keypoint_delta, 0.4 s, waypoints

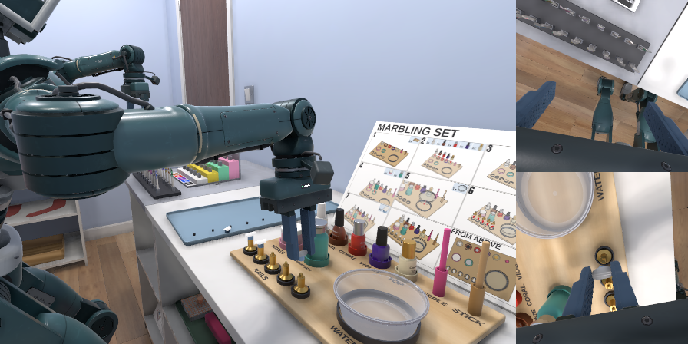R 66 242 468, 8 99 -12, -84 0 -54, 23. L -410 72 1093, 0 100 0, 67 0 -74, 110. Base. Camera 335, 0 23 97, 100 1 0

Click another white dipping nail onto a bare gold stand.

R501512496479500487517500513 L500500500 B500500500
